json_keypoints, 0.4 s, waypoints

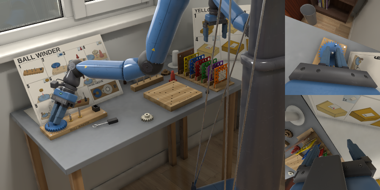R 549 -178 164, 0 0 -100, 0 -100 0, 94. L 274 690 51, -31 56 -76, 87 49 1, 20. Base. Camera -1036 717 776, 85 -26 -45, -33 -94 -7
{"right": {"points": [549.1, -178.5, 284.5, 549.1, -121.3, 164.5, 549.1, -235.3, 164.4]}, "left": {"points": [311.3, 621.8, 142.5, 291.1, 699.6, 51.1, 256.1, 679.7, 50.8]}, "base": [0.0, 0.0, 0.000]}

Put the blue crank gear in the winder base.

{"right": {"points": [549.7, -177.3, 284.3, 549.7, -120.3, 164.3, 549.7, -234.3, 164.3]}, "left": {"points": [309.8, 619.9, 139.6, 281.7, 692.4, 47.6, 264.1, 682.8, 47.6]}, "base": [0.1, 0.1, 0.000]}
